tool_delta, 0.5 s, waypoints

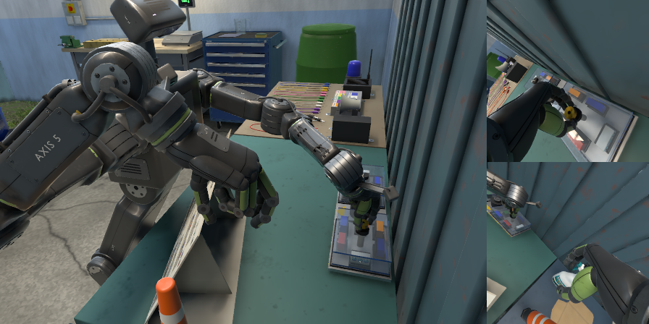R -28 278 365, 0 100 0, 100 0 -5, 46, tips 15 16 124, 24 77 126, 6 77 125, -10 40 66, -21 39 59. L 279 564 685, -1 100 0, -72 0 -69, 23, tips 15 -27 124, 24 -65 125, 6 -64 125, -10 -40 66, -22 -39 59. Base. Camera 660, -2 48 88, 100 5 0

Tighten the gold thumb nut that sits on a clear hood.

R500500500500500501500t500499500i500500500m501501500r500500500l500500500 L500498500500500591482t501480494i499509497m500510496r500500495l501499497 B500500500
